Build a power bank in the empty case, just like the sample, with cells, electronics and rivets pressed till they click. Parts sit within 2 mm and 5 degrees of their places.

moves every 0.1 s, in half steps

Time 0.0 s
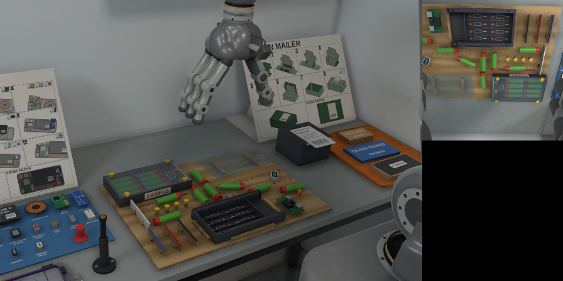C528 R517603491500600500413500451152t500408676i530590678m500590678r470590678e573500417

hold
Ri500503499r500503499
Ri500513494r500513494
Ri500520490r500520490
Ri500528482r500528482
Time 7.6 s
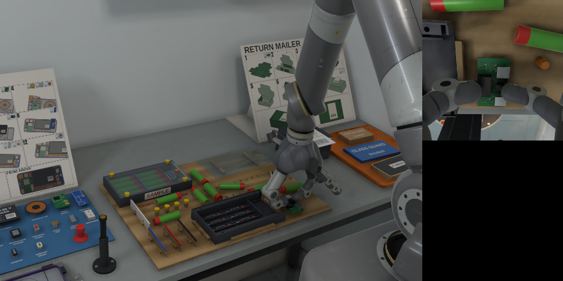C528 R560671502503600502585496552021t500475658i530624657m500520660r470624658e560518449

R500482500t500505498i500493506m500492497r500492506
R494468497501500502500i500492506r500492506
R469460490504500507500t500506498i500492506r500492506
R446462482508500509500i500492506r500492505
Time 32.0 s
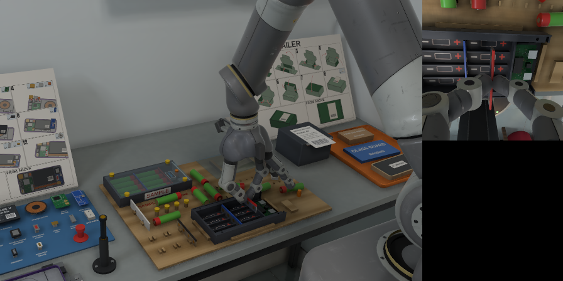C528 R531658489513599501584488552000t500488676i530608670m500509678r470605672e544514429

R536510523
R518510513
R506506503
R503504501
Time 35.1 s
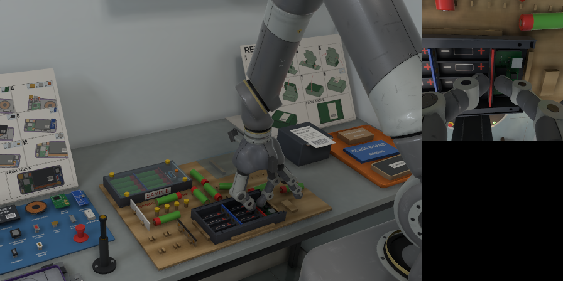C528 R539666494511599507585487551006t500483676i530609669m500513678r470602674e543516434

Ri500511491m500504500r500517488
Rr500516488
Ri500509493r500512491
Rr500507494
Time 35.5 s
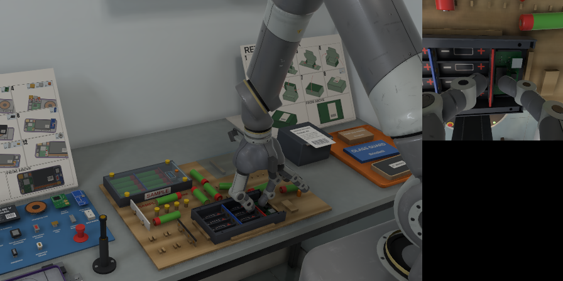C528 R539666494511599507585487551013t500481676i530614666m500517678r470619662e543516434

Ri500508493
R500492500i500505496r500501499
R500480500i500505496r500505496
R500476500r500505496
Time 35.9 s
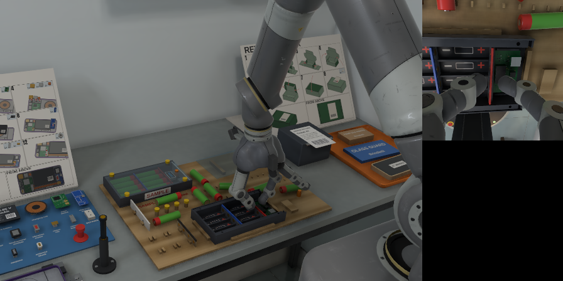C528 R539664494511599506585487551013t500481676i530622659m500517678r470622660e544515432

R500480500
R500486500i500502498
R500492500
R500496500
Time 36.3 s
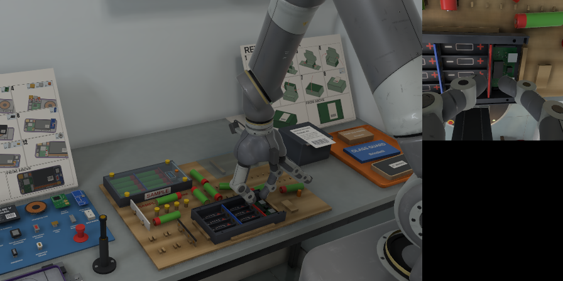C528 R539661494511599507585487551013t500481676i530622659m500517678r470624658e546514430

Ri500503497
hold
hold
R485492497
R463486495
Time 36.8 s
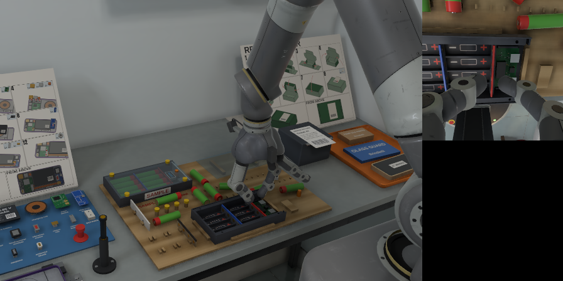C528 R537660493511599506585488551013t500481676i530622659m500517678r470623658e545513430

R432486490e485504485
R406488484e472510483
R390490484e459516480
R382494481e451524482
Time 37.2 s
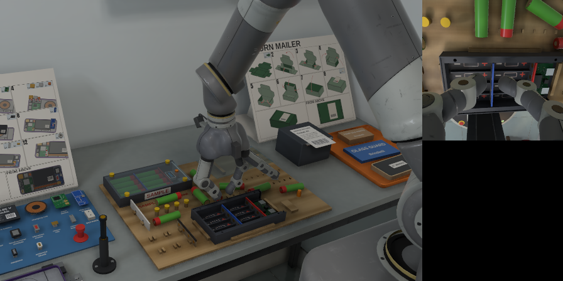C528 R518657491511599507585487551013t500481676i530622659m500517678r470623658e539515426

R382498481e450528484
R383500483e451532486
R382502481e450536489
R384502480e451538491
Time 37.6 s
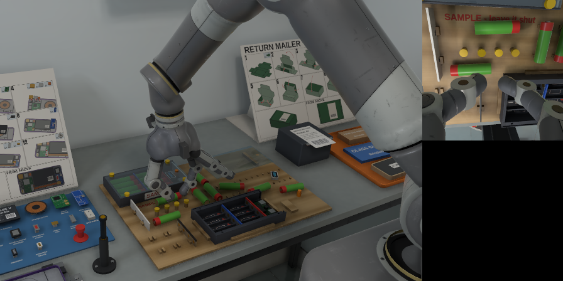C528 R488657486511599506585487551013t500481676i530622659m500517678r470623658e528523422

R397504484e457538492
R418508489e463534495
R448508493499500503500e477524499
R473508497
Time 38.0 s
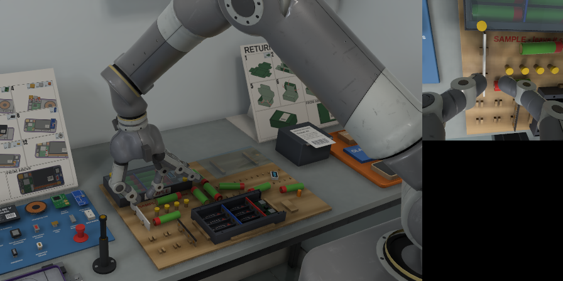C528 R472658483511599506585487551013t500481676i530622659m500517678r470623658e519530421

R488506500
R496504500
hold
hold
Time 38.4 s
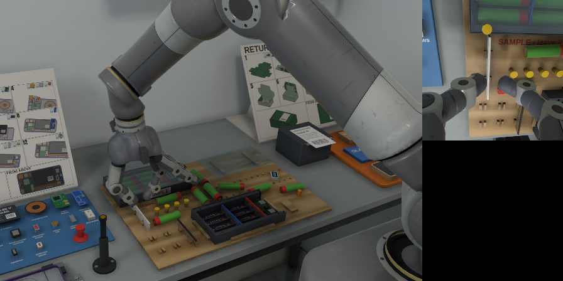C528 R471659483511599506585488551013t500481676i530622659m500517678r470623658e518532421

hold
hold
R502512499
R502526499500498500500
R502534499
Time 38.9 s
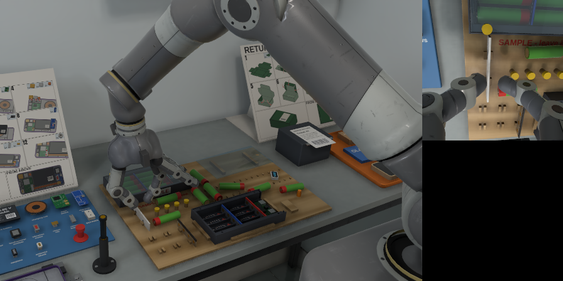C528 R472662483510599506585488551013t500481676i530622659m500517678r470623658e518533422

R500534500
R500524500
R500516500
hold
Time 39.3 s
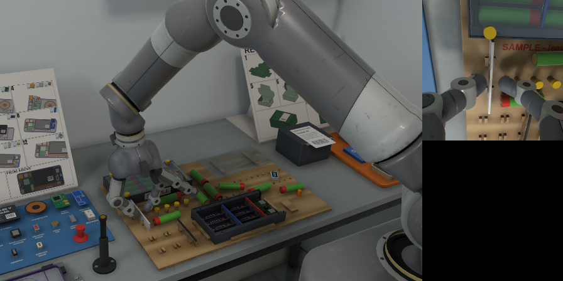C528 R471668483511599506585488552013t500481676i530622659m500517678r470623658e516536423

hold
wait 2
Rt500504500i500503497m500496500
Rt500505500
Rt500505500m500495500
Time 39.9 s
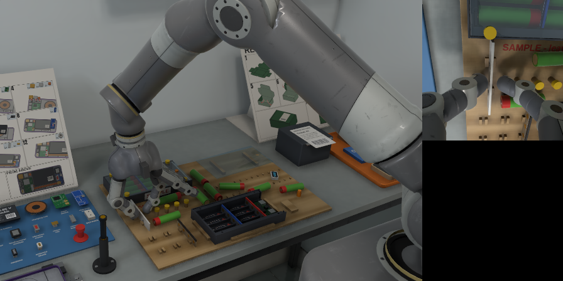C528 R471668483510599506585488552010t500482676i530622660m500516678r470623658e516536423

Rt500505500i500503497m500495500
Rt500505500m500495500
Rt500505500m500495500
Rt500501499m500498499r500501499
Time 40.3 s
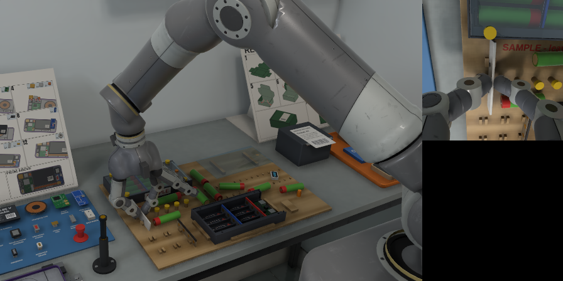C528 R471668483510599506585488552000t500487676i530621660m500511679r470623658e516536423

Rt500503498i500502498m500494497r500499500
Rt500506497i500497502m500490495r500495504
Ri500493505r500492507
R500498500t500507497i500493506r500493506
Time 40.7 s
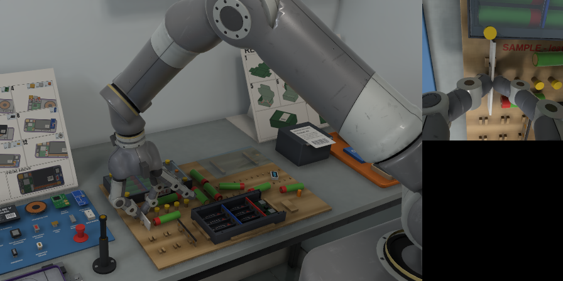C528 R471668483510599506585488552000t500488676i530617664m500510678r470617663e516536423

R503484501i500496503r500494504
R511468503502500499500i500498501r500495504
R543462508503500494500i500498501r500497502
R579466513505500488500i500497502
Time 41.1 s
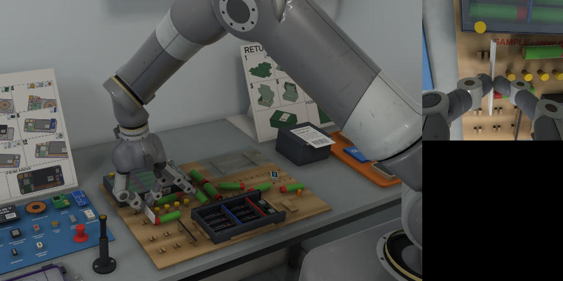C528 R476662484512599508585486551000t500488675i530609669m500510678r470608670e518532421

R601474521507500484500i500495503
R611482523508500482500i500495503r500499501
R614490523507500480500
R616496522509500479500i500497502
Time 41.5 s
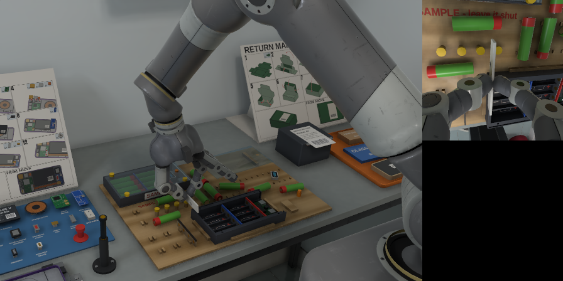C528 R500658489524596513582473550000t500488675i530604672m500510678r470608670e523525418

R616498522510500481500
R616500522510500481500
R617504524509500479500
R612506524507498480500i500501499r500502499
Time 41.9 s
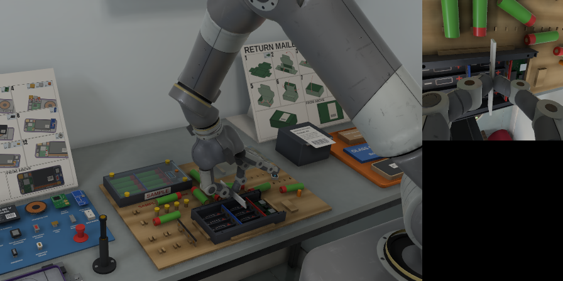C528 R523658493536592519578460548000t500488675i530602674m500510678r470606672e524524417

R599508520507498484500
R583510518508500486500
R557510512506500490500i500498501
R529508507503500494500
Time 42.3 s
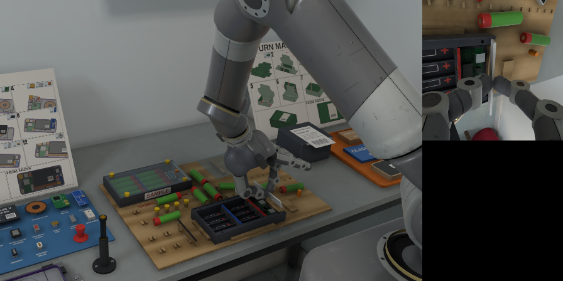C528 R544660498546586524572449547000t500488675i530603673m500510678r470607671e522526418

R513506502
R503506501
R500504500
hold
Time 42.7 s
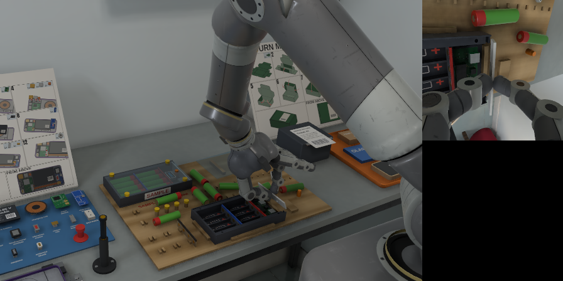C528 R546661498547585524571447546000t500488675i530601674m500510678r470607671e521527418

hold
R497504499501500497500
R495508498502500495500
R496506500
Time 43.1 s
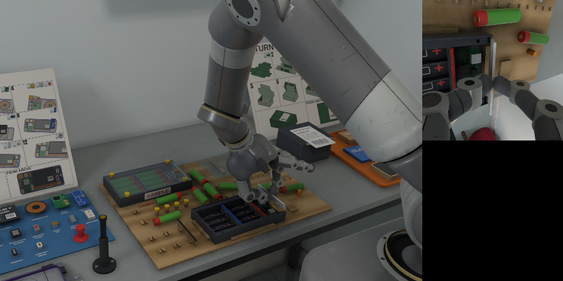C528 R546662498548584525571446546000t500488675i530601674m500510678r470607671e519529417

R498504501503500501500
R500504500504500503500
R499504498506500503500
R499502498
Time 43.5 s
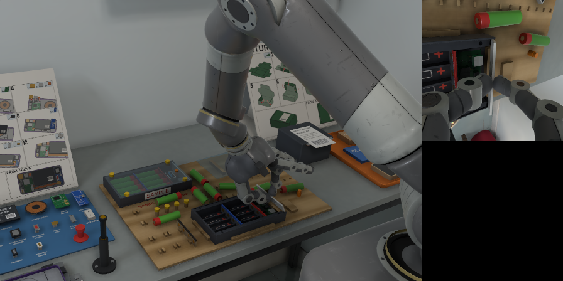C528 R545663498548584527571445544000t500488675i530601674m500510678r470607671e518530416

R502502499499500503500
R505502502492500511500
R508500502488500523500
R509498504483500530500
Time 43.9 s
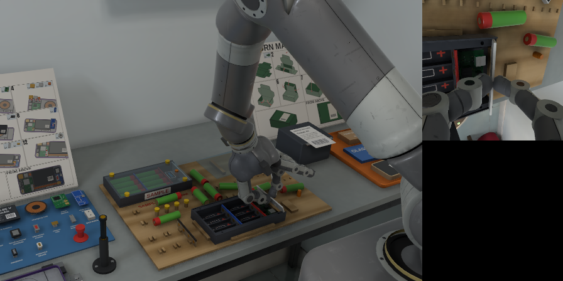C528 R546663498543587525574451546000t500488675i530601674m500510677r470608671e525525421

R512500505479500532500e592454566
R511502508479500532500e587466561
R511502508481500531500e579476555
R507500505488500520500
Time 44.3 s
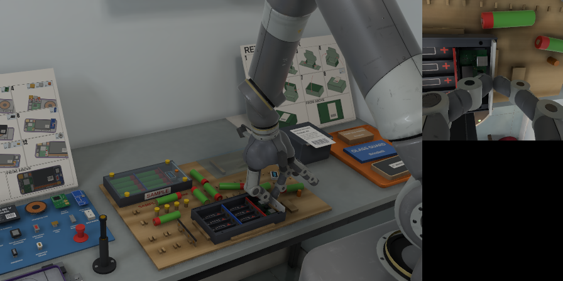C528 R548664499518598510583480551000t500488675i530601674m500510677r470608671e543517434

R501498502496500509500
hold
hold
hold
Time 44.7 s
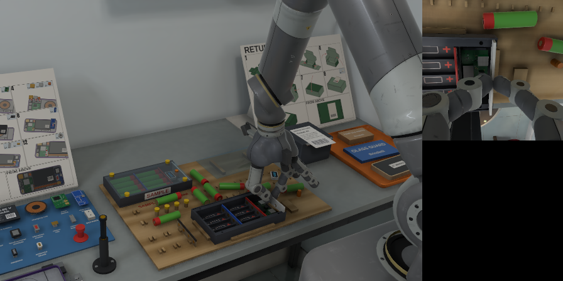C528 R548664499514599508584484551000t500488675i530601674m500510677r470608671e546516435

R503504501496500505500
R503508501493500508500
R504510503495502507500
R501508502
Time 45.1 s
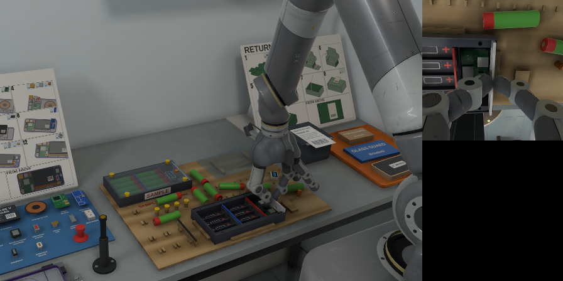C528 R548665500510599505585489552000t500488675i530601674m500510677r470608671e549517439

R499506498
hold
hold
hold
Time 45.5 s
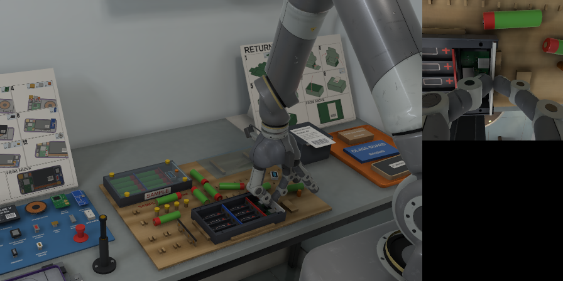C528 R548666499510599504585489551000t500488675i530601674m500510677r470608671e549517439

Rt500504498i500499500m500493497
Rt500502499m500498499
Rt500499500i500501500m500501500
Rt500498500i500501500m500502500
Rt500496500m500503500
